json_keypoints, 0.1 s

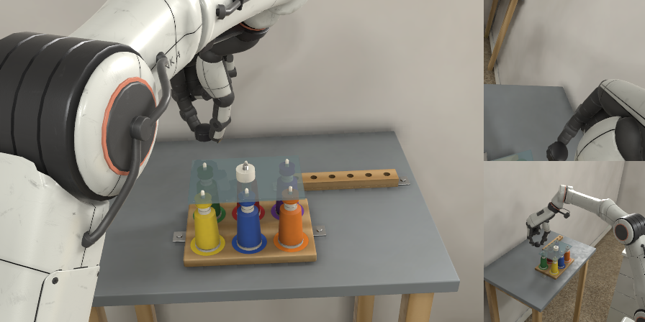R 715 -99 160, 1 0 -100, 66 75 1, 12, tips 21 43 177, 22 90 178, 10 64 89, -14 60 79, -31 60 72. Camera -87 -207 627, 83 6 -55, 4 -100 -5
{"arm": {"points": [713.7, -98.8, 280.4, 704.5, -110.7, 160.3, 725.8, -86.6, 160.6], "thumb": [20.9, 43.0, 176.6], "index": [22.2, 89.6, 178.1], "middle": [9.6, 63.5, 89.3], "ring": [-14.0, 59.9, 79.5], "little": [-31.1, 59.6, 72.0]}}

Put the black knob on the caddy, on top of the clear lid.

{"arm": {"points": [679.3, -129.4, 302.4, 672.6, -135.8, 182.4, 686.7, -121.7, 182.5], "thumb": [22.3, 54.4, 174.0], "index": [23.6, 78.7, 175.3], "middle": [9.6, 63.1, 89.5], "ring": [-14.4, 59.7, 79.5], "little": [-30.6, 59.6, 71.7]}}
